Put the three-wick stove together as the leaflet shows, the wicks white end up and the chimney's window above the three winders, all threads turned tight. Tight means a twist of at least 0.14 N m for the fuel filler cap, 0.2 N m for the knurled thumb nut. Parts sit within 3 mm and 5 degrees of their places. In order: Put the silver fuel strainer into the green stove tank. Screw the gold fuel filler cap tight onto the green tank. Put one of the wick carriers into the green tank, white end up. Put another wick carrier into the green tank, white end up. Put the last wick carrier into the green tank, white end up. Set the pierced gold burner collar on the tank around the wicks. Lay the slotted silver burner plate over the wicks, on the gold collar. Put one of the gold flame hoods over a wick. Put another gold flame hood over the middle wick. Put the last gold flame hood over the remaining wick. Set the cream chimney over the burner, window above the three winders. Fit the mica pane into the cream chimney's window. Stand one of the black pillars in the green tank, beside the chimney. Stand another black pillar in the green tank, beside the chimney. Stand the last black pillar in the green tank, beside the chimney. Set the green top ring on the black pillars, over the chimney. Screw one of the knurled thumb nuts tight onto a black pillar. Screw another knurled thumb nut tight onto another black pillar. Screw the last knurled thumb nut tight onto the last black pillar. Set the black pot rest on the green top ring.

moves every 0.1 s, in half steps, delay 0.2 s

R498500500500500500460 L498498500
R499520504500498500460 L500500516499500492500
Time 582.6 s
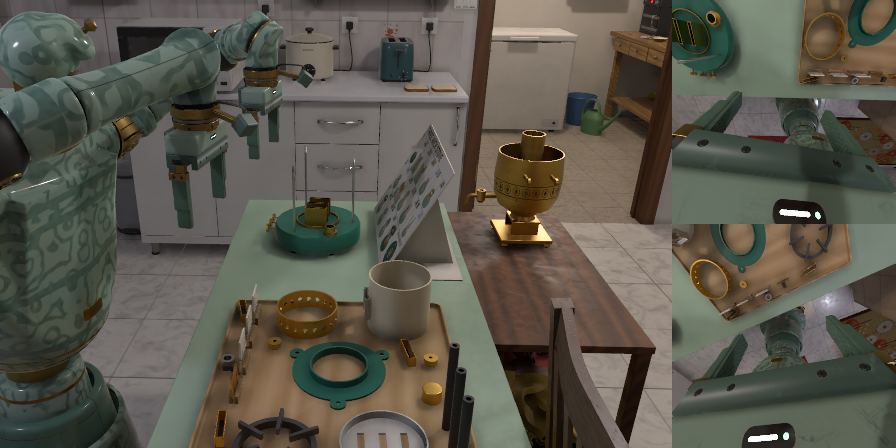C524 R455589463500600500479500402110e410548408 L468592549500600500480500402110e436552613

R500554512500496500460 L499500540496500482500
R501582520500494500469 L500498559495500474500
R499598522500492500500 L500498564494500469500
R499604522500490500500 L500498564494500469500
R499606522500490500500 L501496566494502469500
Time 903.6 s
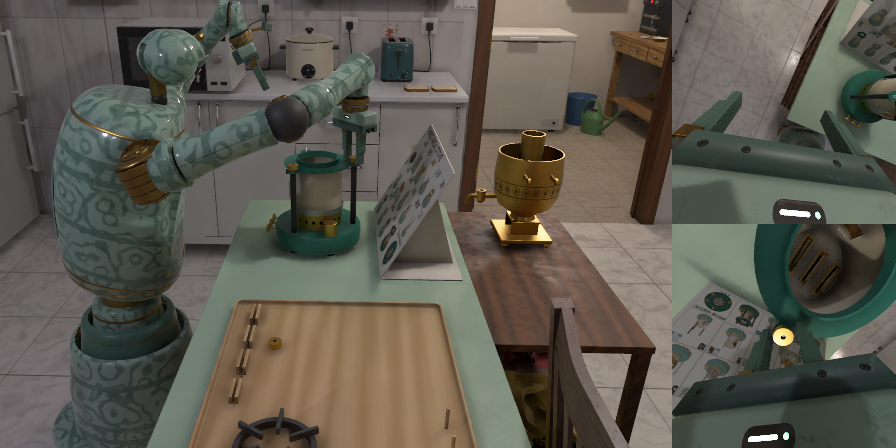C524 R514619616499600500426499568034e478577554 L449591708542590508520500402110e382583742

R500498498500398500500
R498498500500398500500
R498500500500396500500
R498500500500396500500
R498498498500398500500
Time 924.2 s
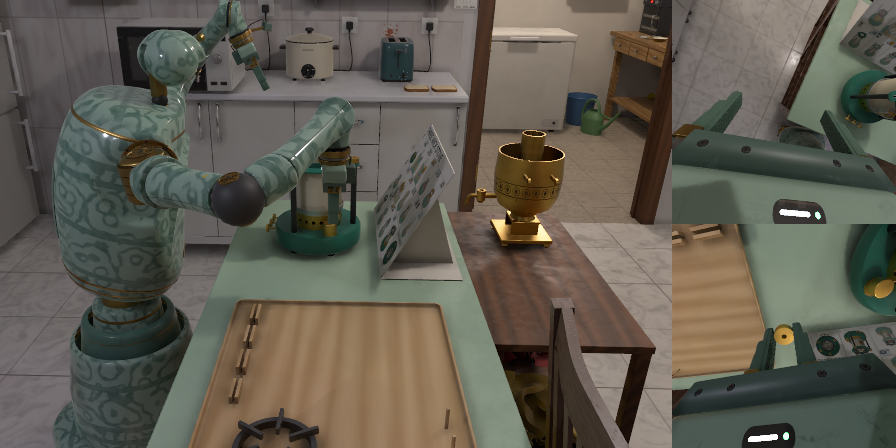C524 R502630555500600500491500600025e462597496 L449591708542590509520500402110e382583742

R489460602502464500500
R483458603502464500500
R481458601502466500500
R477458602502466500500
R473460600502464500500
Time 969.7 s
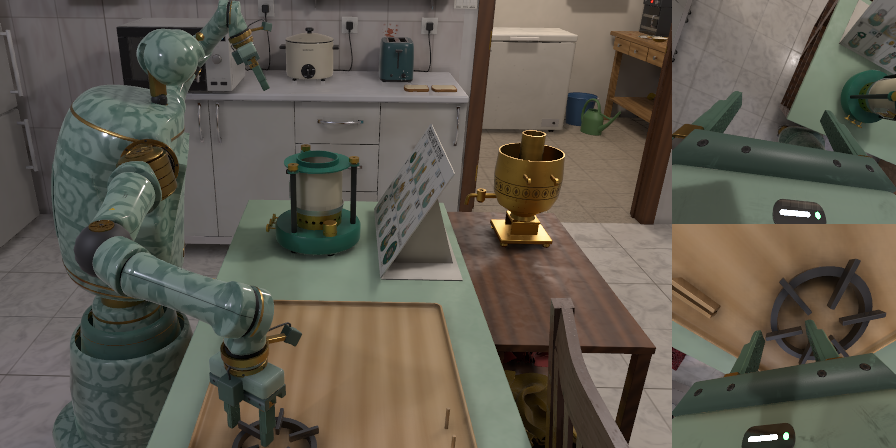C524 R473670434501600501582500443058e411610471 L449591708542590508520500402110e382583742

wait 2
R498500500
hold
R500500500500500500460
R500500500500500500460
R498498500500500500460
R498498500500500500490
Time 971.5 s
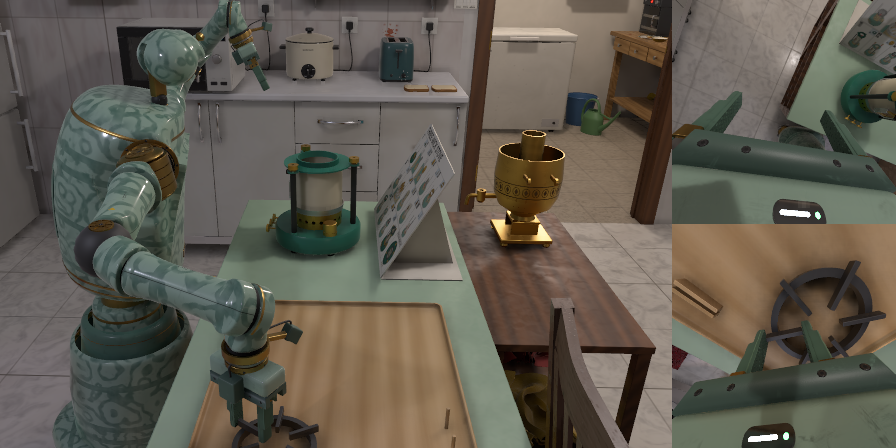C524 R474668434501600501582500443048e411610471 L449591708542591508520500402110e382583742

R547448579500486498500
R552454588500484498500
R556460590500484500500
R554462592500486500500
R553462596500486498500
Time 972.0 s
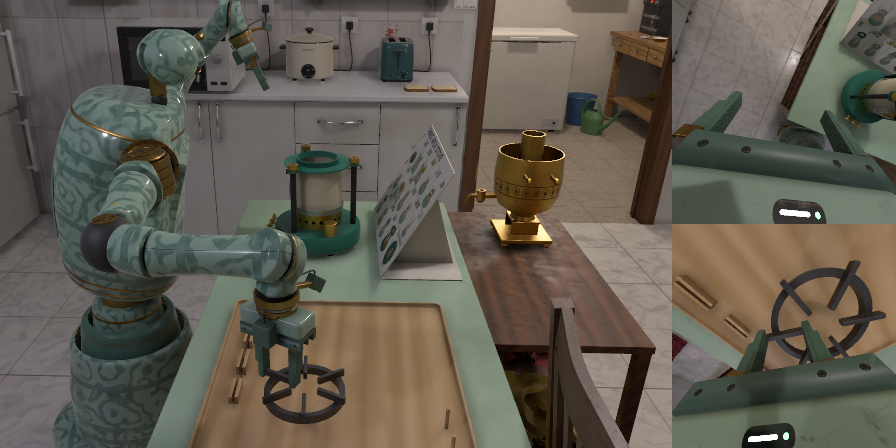C524 R483656450500600500588500452048e414607471 L449591708542590509520500402110e382583742

R549462595500484498500
R545460597502484498500
R541462598502486498500
R535462598500486498500
R529460599500484498500
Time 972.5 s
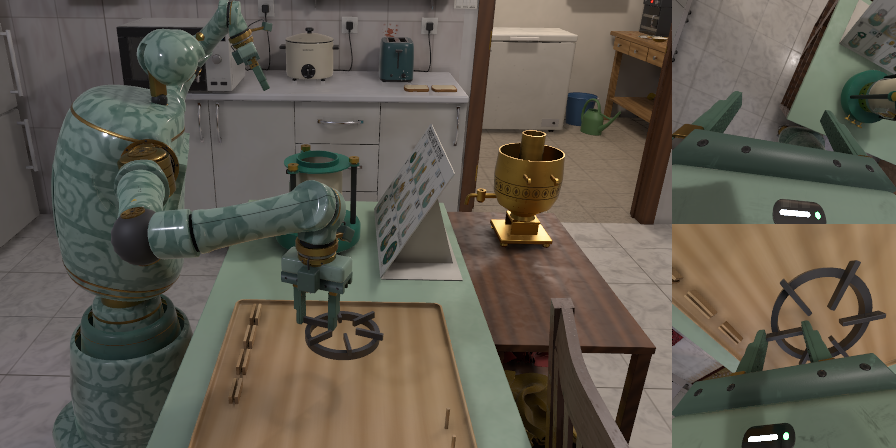C524 R498646478500600501594500466048e426605474 L449591708542591508520500402110e382583742

R525460602500484498500
R522460604500486498500e551480522
R517462603500486498500e547476524
R515460603502486498500
R511460603502486500500
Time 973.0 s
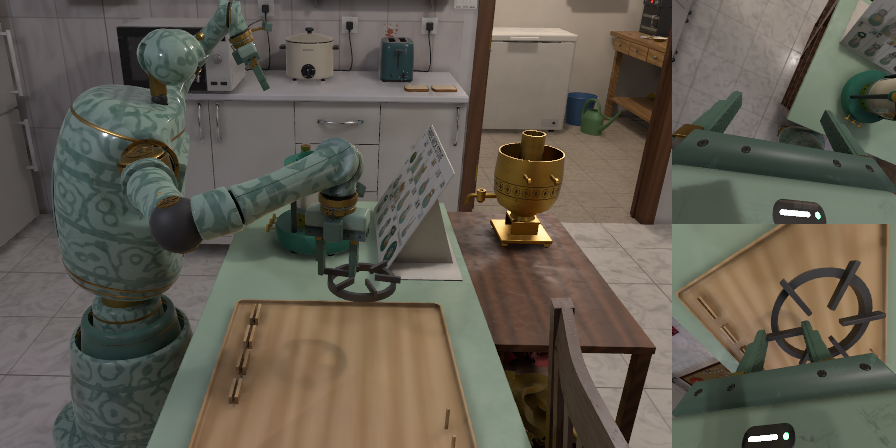C524 R506636506500600500598500479048e440602479 L449591708542591508520500402110e382583742

R507460604500484500500
R502460605500484498500
R496460605502486498500
R491460604502486498500
R487460603500486498500
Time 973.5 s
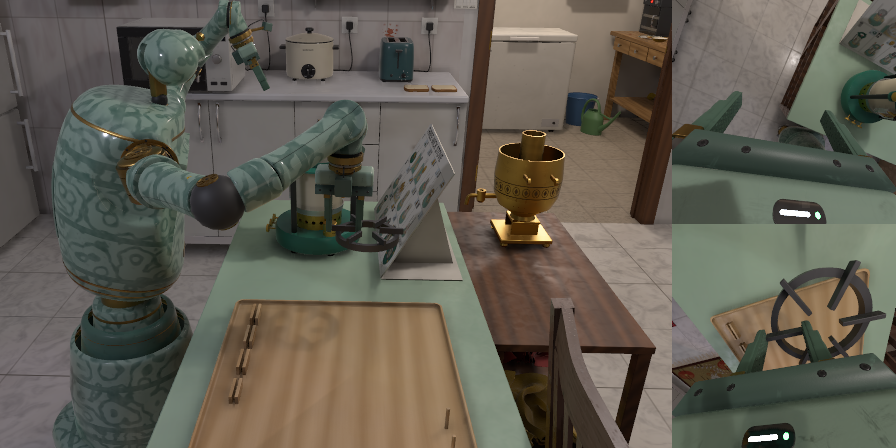C524 R508627535499600500600501494048e455596489 L449591708542591508520500402110e382583742

R483458603500484498500
R479458604502484498500
R477458602502486498500
R472458598502486498500
R466458597502486498500
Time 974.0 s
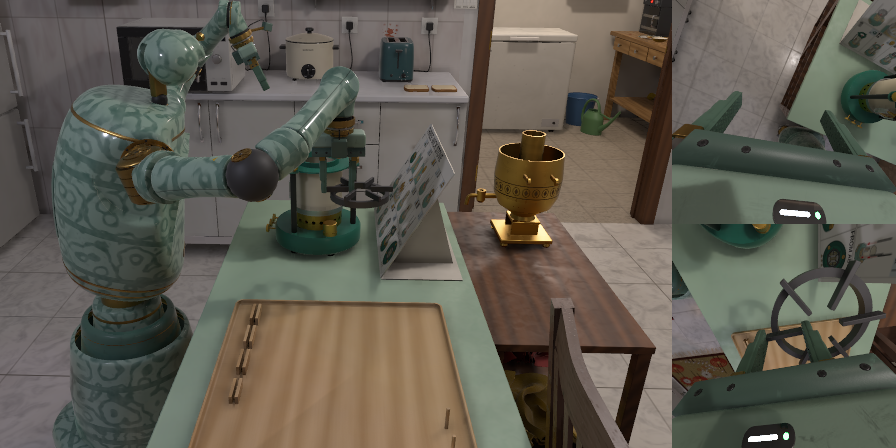C524 R504617563500600500600500508048e467589504 L449591708542591508520500402110e382583742

R462456598502486498500
R458456596502484500500e515458573 Le498500500
R456458593502484500500e510456573
R451458591502486498500
R449464589502486498500
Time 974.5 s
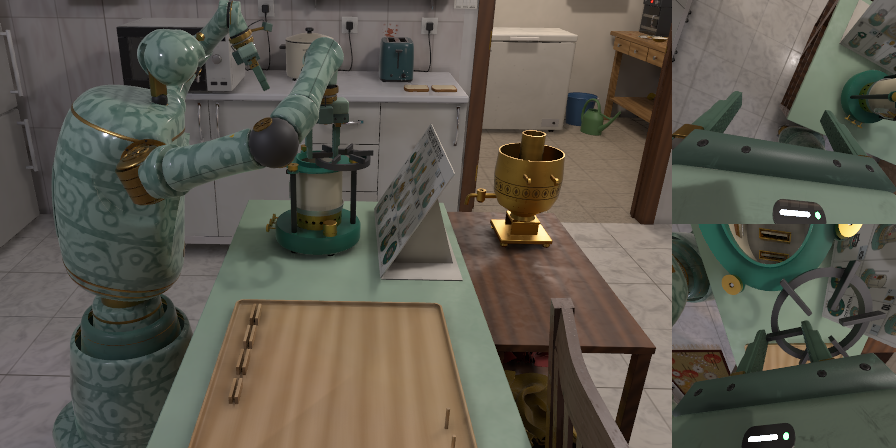C524 R495607587499600500598501520048e475580524 L449591708542591508520500402110e382583742

R449486587502486498500
R452512581502486500500
R467536555502488500500
R485546526502492500500
R495530507
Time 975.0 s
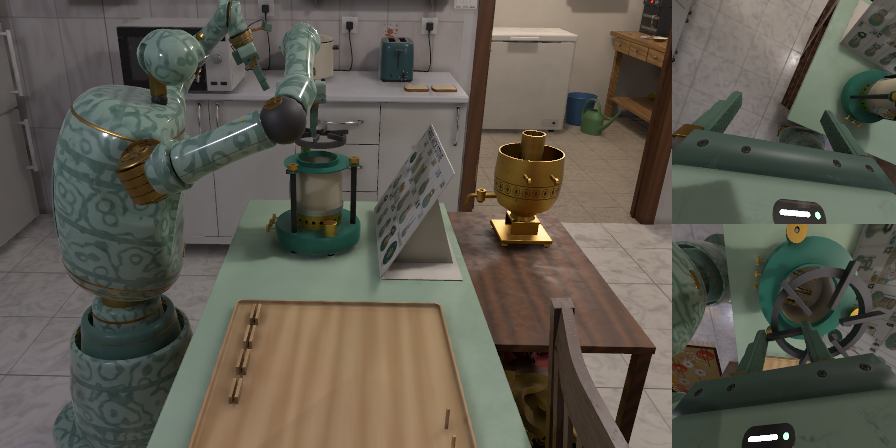C524 R481604613499600500594501535048e478575545 L449591708542591508520500402110e382583742

R498510500
hold
R500496498
hold
R500496498499500496500
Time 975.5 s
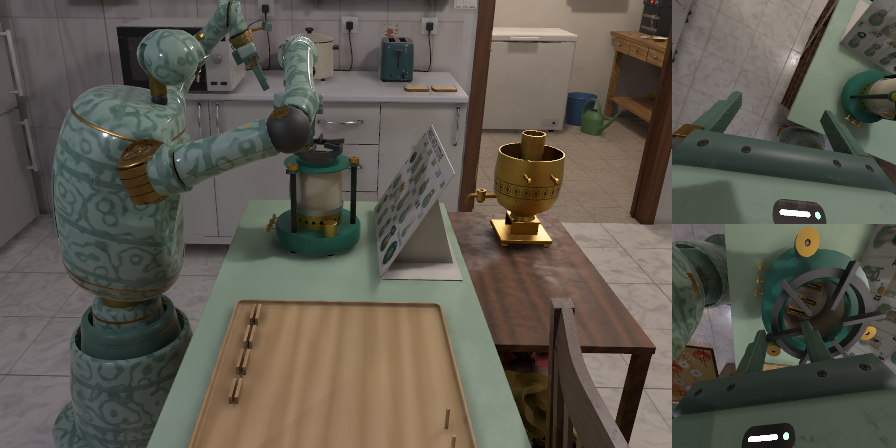C524 R480610615499600500593501537048e480581547 L449591708542590508520500402110e382583742

R500498500
R500500498502498498500
R500506498
R500512498502500498500
R500514500
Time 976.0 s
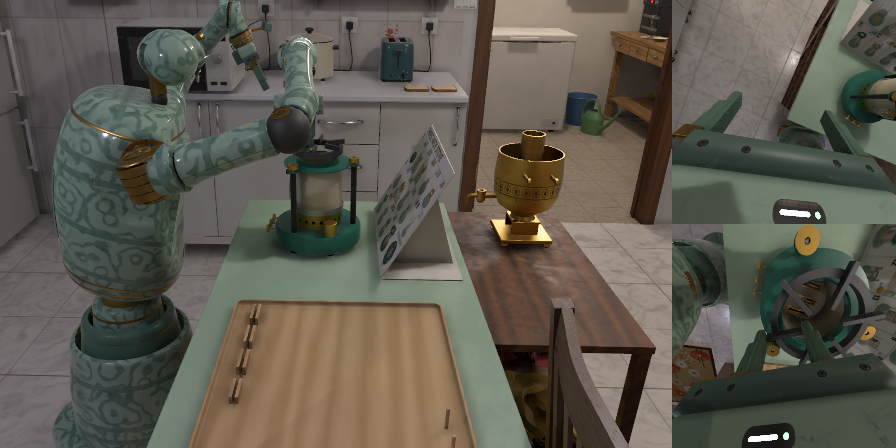C524 R480610615500600500593500538048e480581547 L449591708542591508520500402110e382583742

R498512500
R498514498
R500514498
R500510500
R498504500
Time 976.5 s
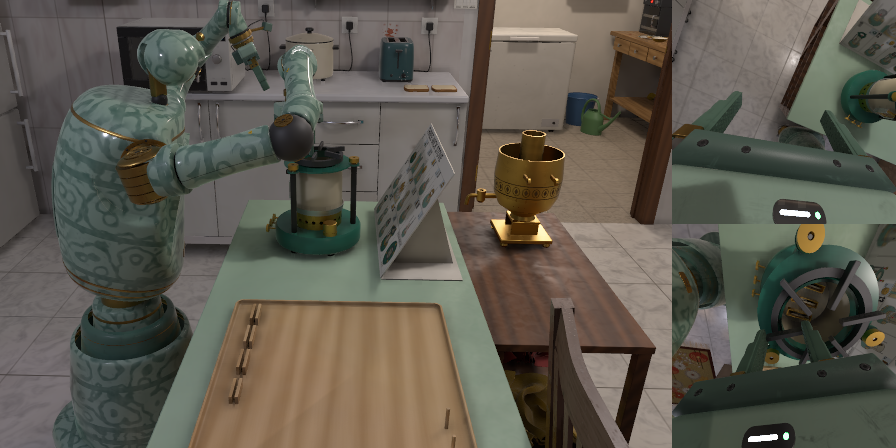C524 R480615614500600501593500538048e481584546 L449591708542591508520500402110e382583742

hold
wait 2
R498500500500500500510
R498500500500500500507
hold
hold
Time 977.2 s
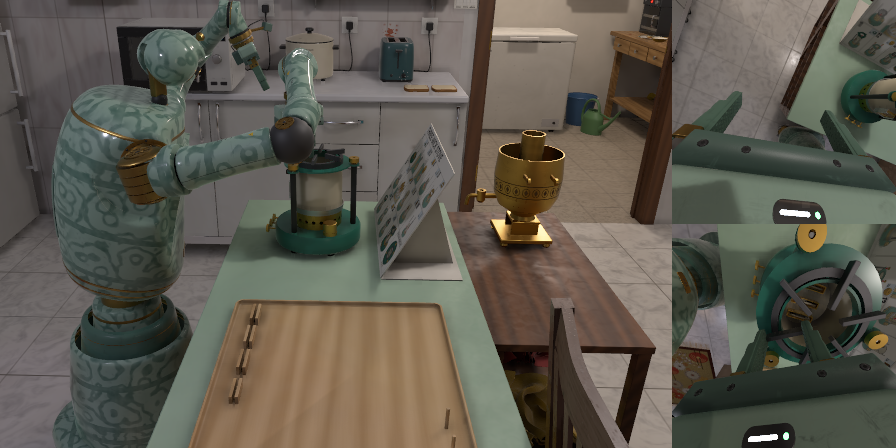C524 R480617615500600501593500538056e481586546 L449591708542591508520500402110e382583742

hold
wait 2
R500486498
R498472498
R490462499
R476458501
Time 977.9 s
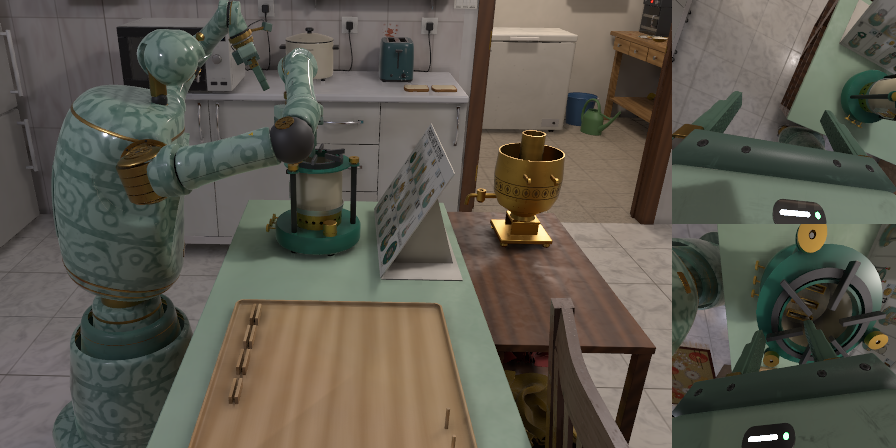C524 R480616615500600501593500538055e481585546 L449591708542591508520500402110e382583742

R448456503
R418458503
R404464504
R404470504
R416476503e490480530
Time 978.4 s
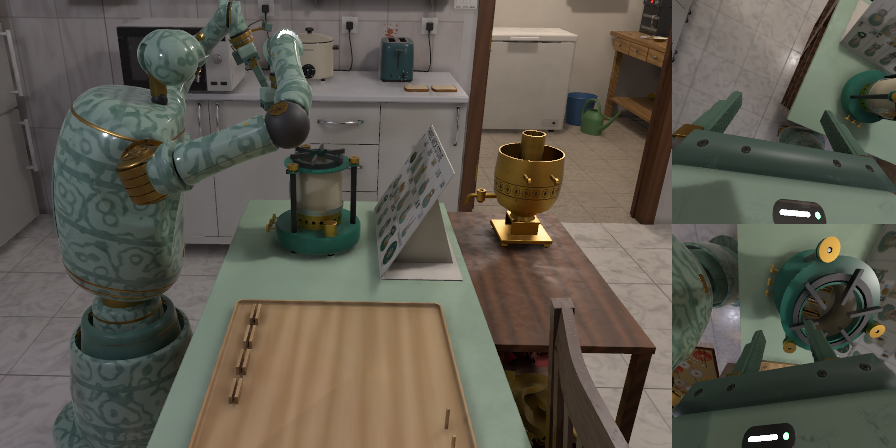C524 R469605615500600501593499538055e479578548 L449591708542591508520500402110e382583742

R436482500e491484525
R464490501
hold
hold
R500500498500500500500
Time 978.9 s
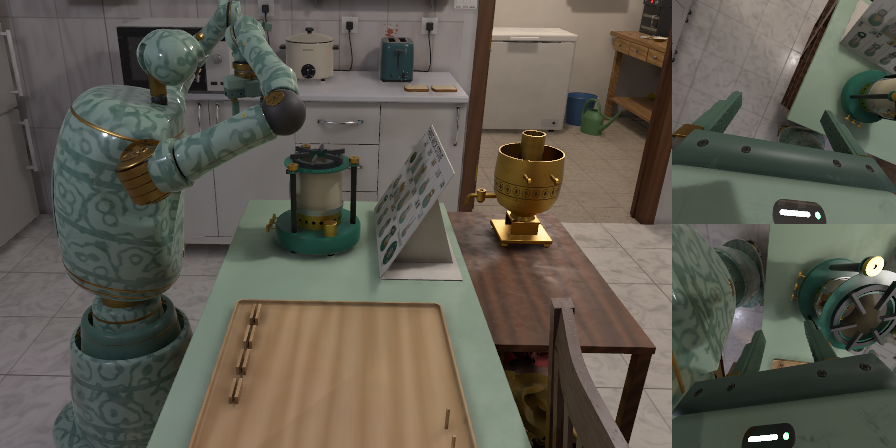C524 R450599616501600500593499538055e477574555 L449591708542590508520500402110e382583742

hold
R500498500500498500482
R504490498500484500500
R511486493500470500500
R517490490500464500500
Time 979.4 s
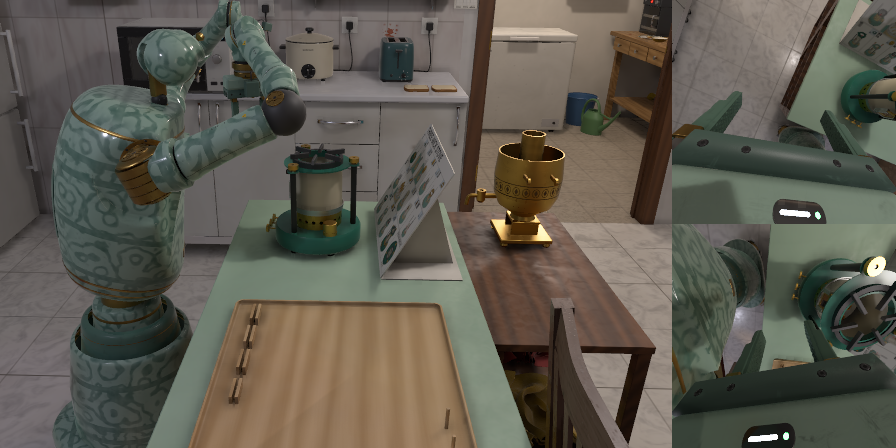C524 R450599616500600500592500538053e477574555 L449591708542590508520500402110e382583742

R521498487500462500500
R523504487500462500500
R521508487500462500500
R521508487500462500500
R521510487500464498500
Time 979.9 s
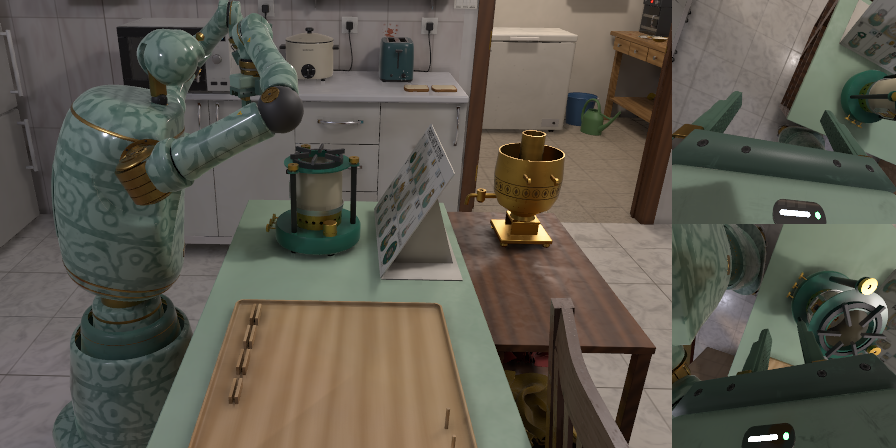C524 R455598613500600501577500563037e476571549 L449591708542590508520500402110e382583742

R521510487500464498500
R519510488500462500500
R519510488500462500500
R519512488500464500500
R519512488500464500500
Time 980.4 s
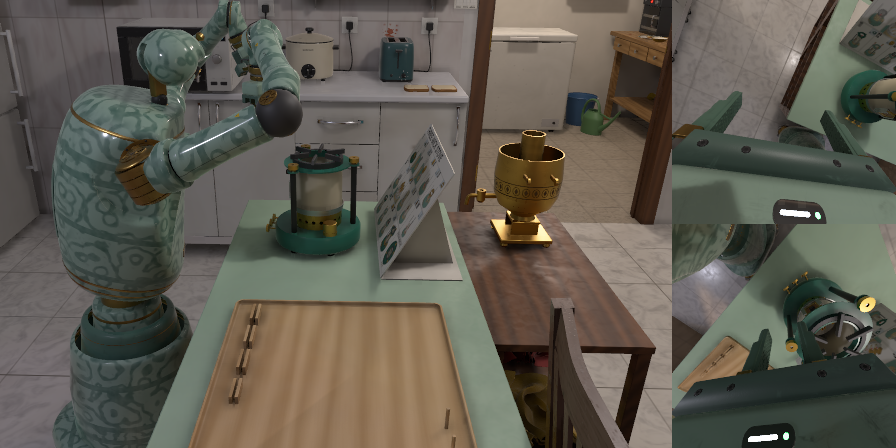C524 R461601610500600501547500588037e476572543 L449591708542590508520500402110e382583742

R519512488500464500500
R521510487500464500500
R521510487500462498500
R519512489500462498500
R519512488500462500500
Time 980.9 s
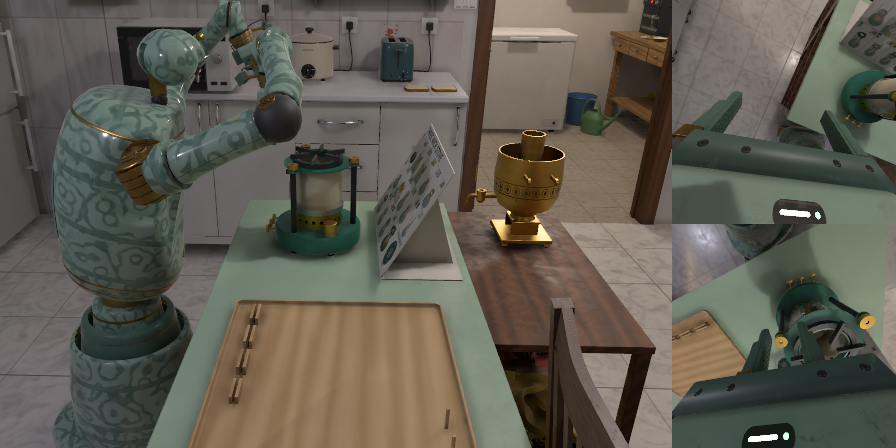C524 R467604607499600500514500599037e476573538 L449591708542590508520500402110e382583742

R521510487500462500500
R521510487500464500500
R519512489500464500500
R519512489500462500500
R519510488500464498500
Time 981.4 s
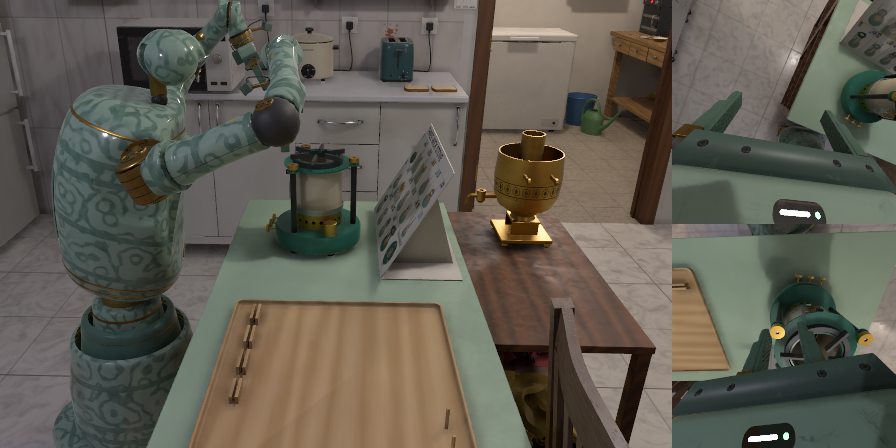C524 R472607604500600500481500598037e475573534 L449591708542590508520500402110e382583742

R519510488502466498500
R511506493500478500500
hold
hold
hold
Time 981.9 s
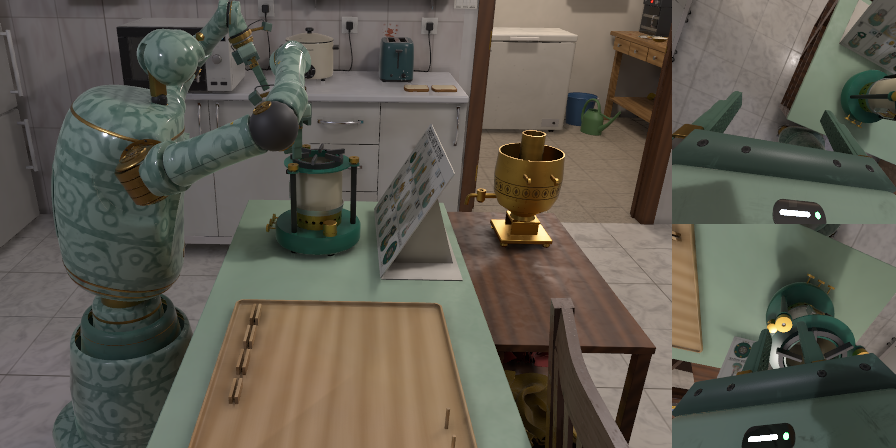C524 R477611601500600501449499586037e475574530 L449591708542590508520500402110e382583742

hold
hold
hold
R498500498
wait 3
R498508500
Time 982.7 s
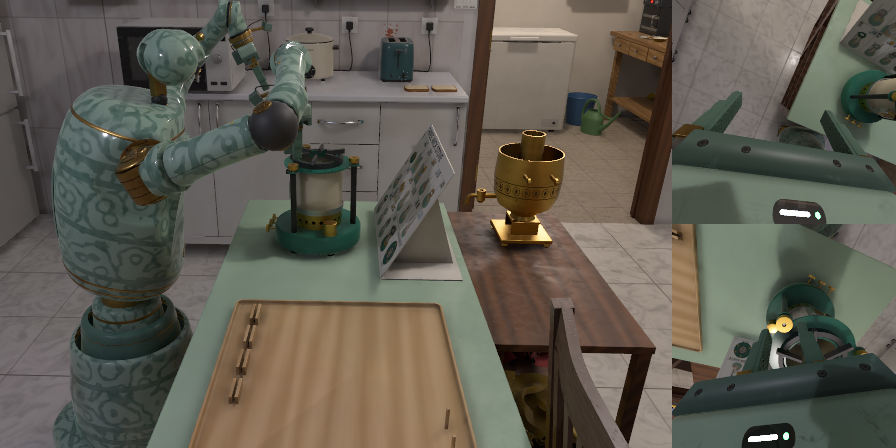C524 R477611601500600500449500586037e475574530 L449591708542590508520500402110e382583742

R498518500
R500524500
R500526500
R498526498
R498524498
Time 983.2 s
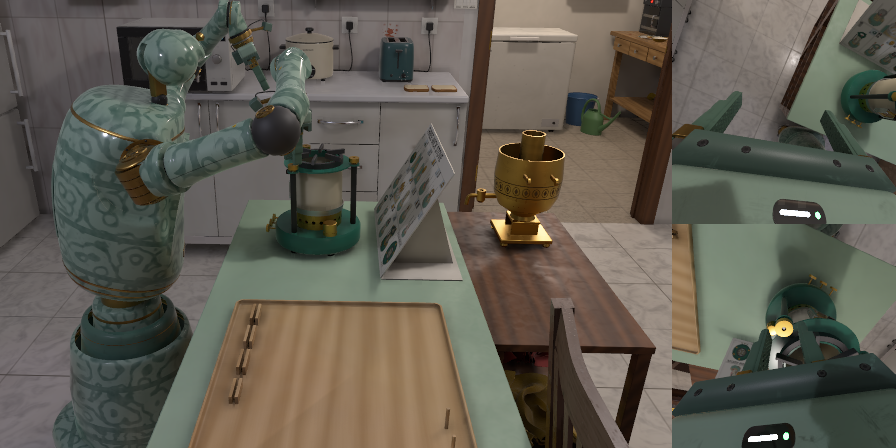C524 R477615601500600500449500586037e476576530 L449591708542591508520500402110e382583742

R498514500
hold
hold
hold
R500500498502500500463
hold
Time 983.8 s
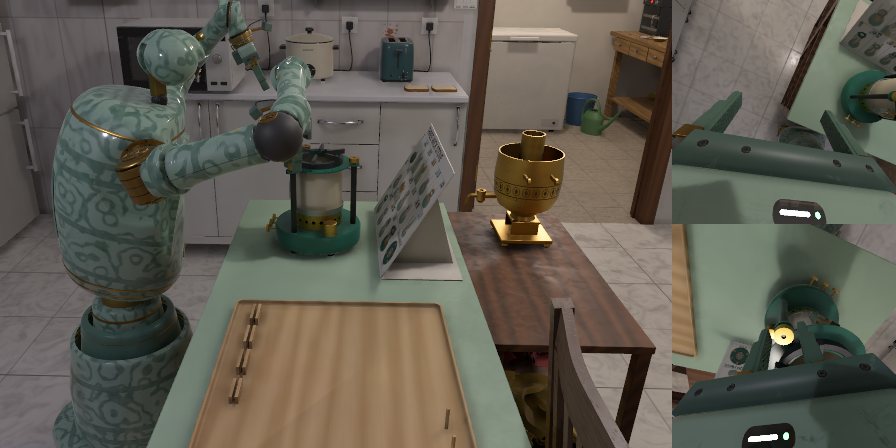C524 R477619601500600500449500586037e477579530 L449591708542590508520500402110e382583742

hold
hold
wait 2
R500498500500544500500e505510505
R500498500500580500500
R500498500500562500500
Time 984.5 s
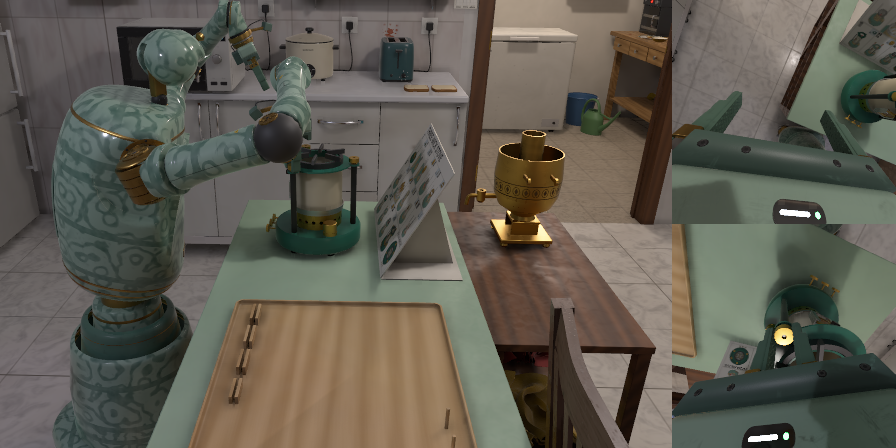C524 R477619601500600501452499588024e477580529 L449591708542590508520500402110e382583742

hold
R498500498500506500500
hold
hold
R498500498500502500510
hold
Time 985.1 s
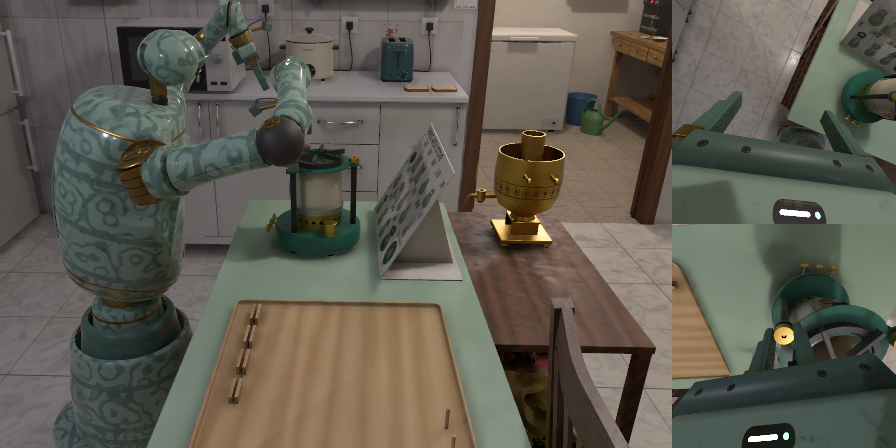C524 R477619601500600501485499599025e478582530 L449591708542590508520500402110e382583742

hold
R500498500
hold
hold
R498488500
R498476500
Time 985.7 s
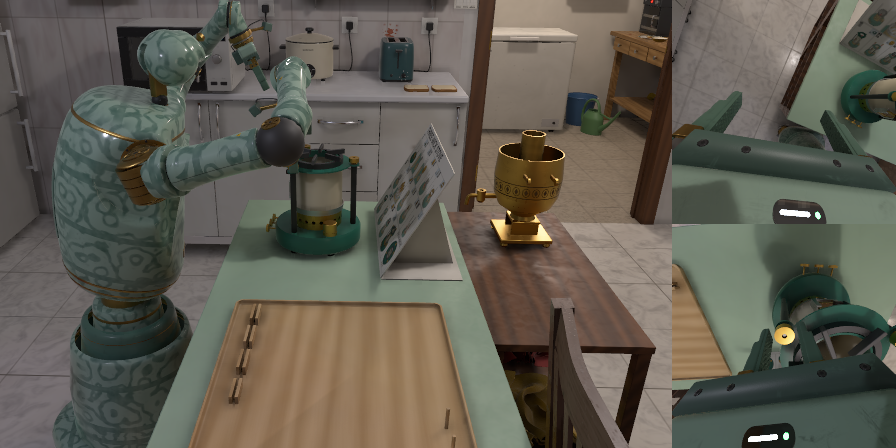C524 R477619601500600501486499599035e478582530 L449591708542590508520500402110e382583742

R498468500
R494466503
R474464514
R451462527
R432468537
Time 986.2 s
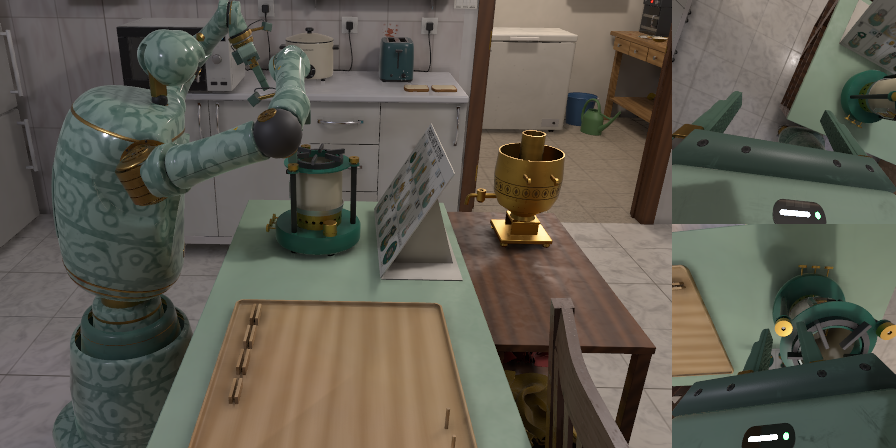C524 R476612601500600501486499599035e476578531 L449591708542590508520500402110e382583742

R421474545
R415480545
R415484545
R415484545
R419486545e492492578
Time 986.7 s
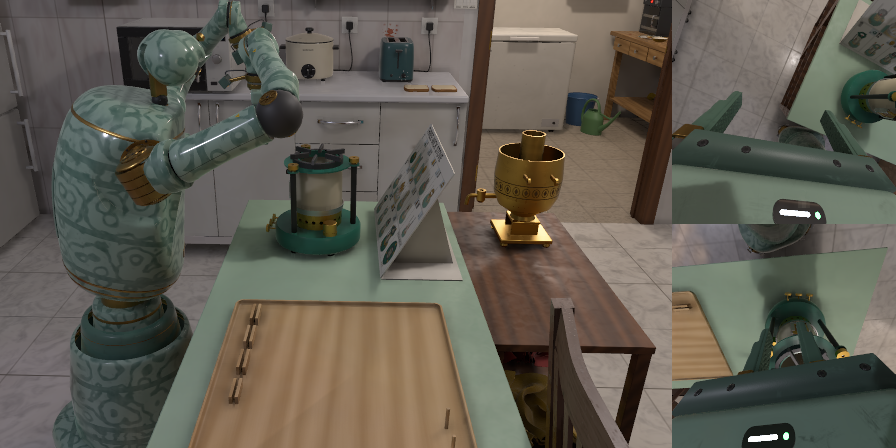C524 R456605612501600501486500599035e476572544 L449591708542591508520500402110e382583742

R432488537e490494566
R449492527e490496550
R474496514
R493498505
hold
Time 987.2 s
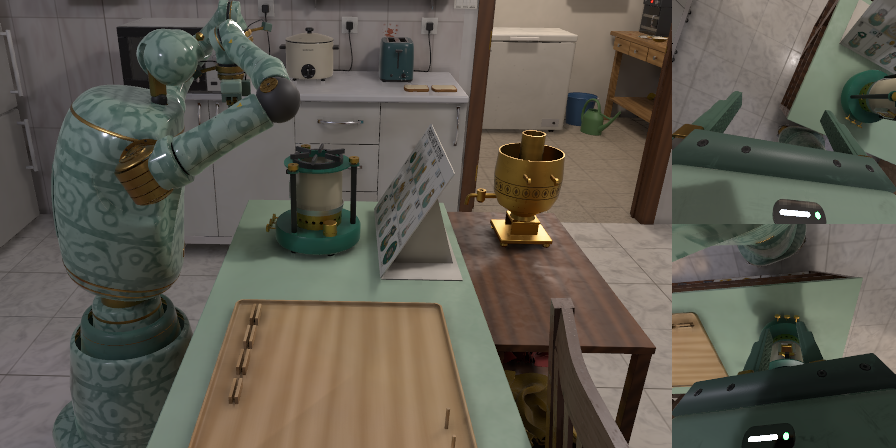C524 R439602622501600500486500599035e474569561 L449591708542591508520500402110e382583742

hold
hold
hold
hold
hold
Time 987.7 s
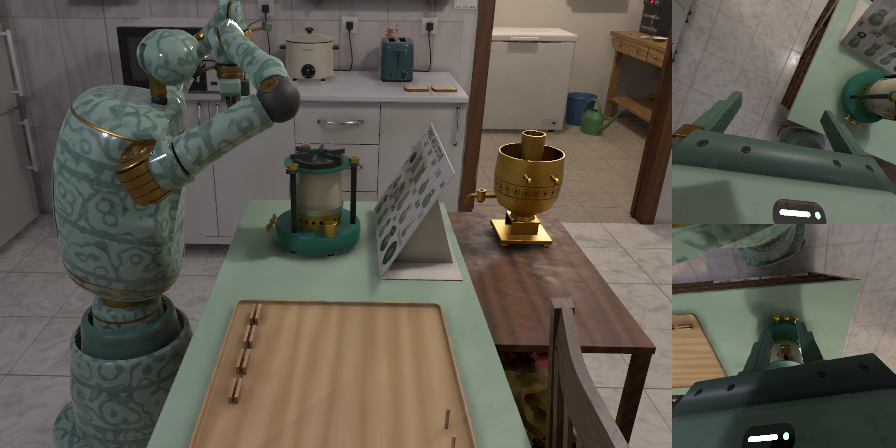C524 R439602622500600501486499599035e474569562 L449591708542590508520500402110e382583742

hold
hold
hold
hold
hold
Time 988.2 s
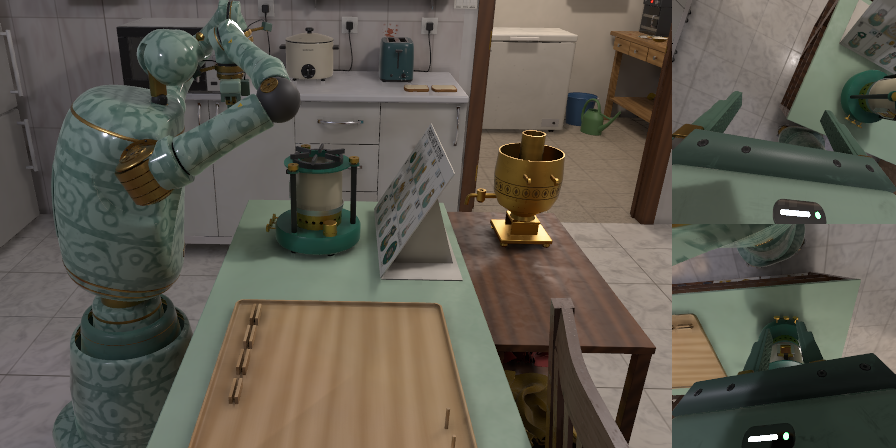C524 R439602622500600501486499599035e474569562 L449591708542590508520500402110e382583742

done
